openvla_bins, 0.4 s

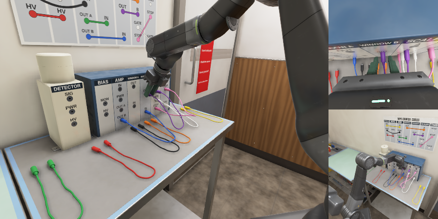R -67 -74 763, -41 67 61, 66 -24 71, 28. Base. Camera 345, 3 -93 -36

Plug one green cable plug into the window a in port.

112 125 85 128 130 129 65 128 128 128
